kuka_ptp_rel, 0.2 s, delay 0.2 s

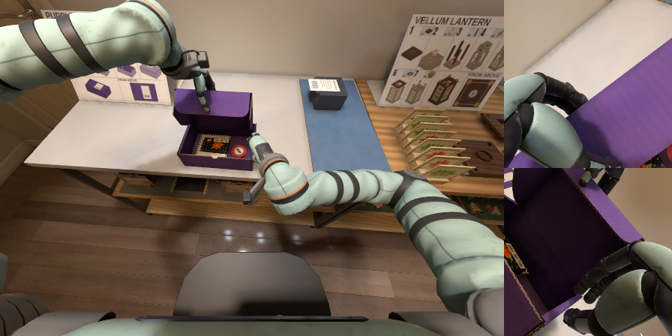R joints 58 35 -64 135 27 -110 104, 452 -5 911, 52 12 -84, 79 31 53, 16, tips 13 25 104, 18 53 105, 4 54 105. L joints 97 63 -72 104 102 -80 89, 556 115 991, -17 -19 -97, -98 8 15, 52, tips 13 -7 105, 18 -72 105, 4 -72 105. Torso joints 193. Base. Head 0 49. Camera 167 0 1296, 51 0 -86, 0 -100 0

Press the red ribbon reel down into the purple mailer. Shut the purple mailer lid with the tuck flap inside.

R: PTP_REL {A1 -2.15, A2 2.67, A3 0.85, A4 -1.63, A5 -6.80, A6 -1.11, A7 4.26}
R: GRIP(16.4)
L: PTP_REL {A1 -5.01, A2 2.19, A3 -0.35, A4 9.10, A5 -15.92, A6 1.32, A7 9.04}
L: GRIP(51.1)
